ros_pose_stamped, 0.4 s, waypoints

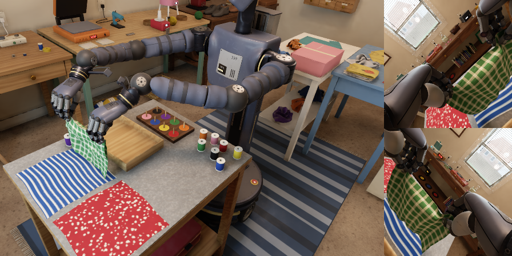R 801 -174 956, 31 13 -94, 83 46 33, 0, tips 16 45 122, 21 58 125, 4 54 124, -13 52 122, -27 54 109. L 785 -2 958, 33 2 -94, -93 15 -32, 0, tips 16 -46 121, 21 -58 125, 4 -56 124, -13 -53 122, -28 -55 109. Base. Camera 1101 669 1525, -61 -53 -59, -69 72 7
right_pose: {position: {x: 0.8009, y: -0.1739, z: 0.9558}, orientation: {x: 0.504, y: 0.847, z: 0.136, w: 0.103}}
right_gripper: {position: 0.0000}
right_thumb: {thumb_x: 0.0163, thumb_y: 0.0447, thumb_z: 0.1216}
right_index: {index_x: 0.0211, index_y: 0.0581, index_z: 0.1249}
right_middle: {middle_x: 0.0043, middle_y: 0.0544, middle_z: 0.1239}
right_ring: {ring_x: -0.0128, ring_y: 0.0519, ring_z: 0.1216}
right_little: {little_x: -0.0271, little_y: 0.0544, little_z: 0.1094}
left_pose: {position: {x: 0.7852, y: -0.0023, z: 0.9576}, orientation: {x: -0.643, y: 0.747, z: -0.102, w: 0.133}}
left_gripper: {position: 0.0000}
left_thumb: {thumb_x: 0.0158, thumb_y: -0.0464, thumb_z: 0.1212}
left_index: {index_x: 0.0211, index_y: -0.0578, index_z: 0.1247}
left_middle: {middle_x: 0.0041, middle_y: -0.0557, middle_z: 0.1239}
left_ring: {ring_x: -0.0127, ring_y: -0.0533, ring_z: 0.1216}
left_little: {little_x: -0.0281, little_y: -0.0555, little_z: 0.1094}
base: {forward: 0.0000, left: 0.0000, turn_left: 0.000}

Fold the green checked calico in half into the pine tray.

right_pose: {position: {x: 0.8012, y: -0.1740, z: 0.9497}, orientation: {x: 0.504, y: 0.847, z: 0.136, w: 0.104}}
right_thumb: {thumb_x: 0.0175, thumb_y: 0.0583, thumb_z: 0.1158}
right_index: {index_x: 0.0198, index_y: 0.0465, index_z: 0.1206}
right_middle: {middle_x: 0.0045, middle_y: 0.0512, middle_z: 0.1224}
right_ring: {ring_x: -0.0128, ring_y: 0.0518, ring_z: 0.1216}
right_little: {little_x: -0.0272, little_y: 0.0543, little_z: 0.1094}
left_pose: {position: {x: 0.7863, y: -0.0025, z: 0.9510}, orientation: {x: -0.643, y: 0.747, z: -0.102, w: 0.133}}
left_thumb: {thumb_x: 0.0171, thumb_y: -0.0591, thumb_z: 0.1153}
left_index: {index_x: 0.0203, index_y: -0.0468, index_z: 0.1205}
left_middle: {middle_x: 0.0044, middle_y: -0.0527, middle_z: 0.1225}
left_ring: {ring_x: -0.0127, ring_y: -0.0538, ring_z: 0.1216}
left_little: {little_x: -0.0279, little_y: -0.0563, little_z: 0.1094}
